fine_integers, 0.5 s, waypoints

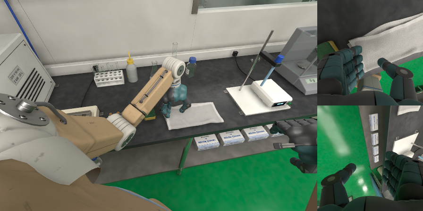R 577 -221 177, 49 0 -87, 73 54 42, 88, tips 0 -58 181, 43 55 184, 14 55 184, -14 55 184, -43 55 184. L 557 264 85, 8 -7 -99, 42 -90 10, 45, tips 0 37 180, 43 -34 183, 14 -34 183, -14 -34 183, -43 -34 183. Camera 85 45 689, 55 38 -75, 57 -82 0
57665,-22148,17698,12794,23419,3443,8778,0,-5812,18079,4273,5547,18368,1424,5547,18368,-1424,5547,18368,-4273,5547,18369,55703,26408,8452,29787,6624,904,4493,0,3707,18000,4273,-3366,18340,1424,-3366,18340,-1424,-3366,18340,-4273,-3366,18340

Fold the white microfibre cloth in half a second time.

57661,-22101,17715,12793,23411,3435,8868,0,-5871,18078,4273,5588,18369,1424,5588,18369,-1424,5588,18369,-4273,5588,18369,53046,29478,8265,28757,10876,304,4560,0,3772,18011,4273,-3357,18335,1424,-3357,18335,-1424,-3357,18335,-4273,-3357,18335
